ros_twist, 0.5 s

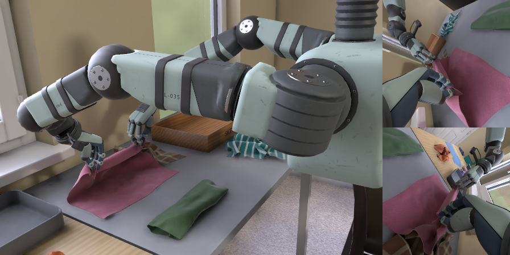R 624 -47 839, 13 5 -99, 1 100 5, 0, tips 13 40 101, 18 47 105, 3 49 104, -10 44 102. L 619 144 837, 12 -4 -99, -3 100 -5, 0, tips 14 -39 102, 18 -49 105, 3 -48 104, -11 -44 102. Base. Camera -79 681 1223, 55 -77 -33, -82 -57 -4

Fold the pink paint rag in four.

right_twist: {linear: {x: -0.066, y: 0.000, z: -0.058}, angular: {x: 0.01, y: 0.13, z: 0.00}}
right_gripper: {position: 0.000}
right_thumb: {thumb_x: 0.000, thumb_y: 0.000, thumb_z: 0.000}
right_index: {index_x: 0.000, index_y: 0.000, index_z: 0.000}
right_middle: {middle_x: 0.000, middle_y: 0.000, middle_z: 0.000}
right_ring: {ring_x: 0.000, ring_y: 0.000, ring_z: 0.000}
left_twist: {linear: {x: -0.067, y: 0.001, z: -0.058}, angular: {x: 0.00, y: 0.14, z: 0.00}}
left_gripper: {position: 0.000}
left_thumb: {thumb_x: 0.000, thumb_y: 0.000, thumb_z: 0.000}
left_index: {index_x: 0.000, index_y: 0.000, index_z: 0.000}
left_middle: {middle_x: 0.000, middle_y: 0.000, middle_z: 0.000}
left_ring: {ring_x: 0.000, ring_y: 0.000, ring_z: 0.000}
cmd_vel: {linear: {x: 0.000, y: 0.000}, angular: {z: 0.000}}
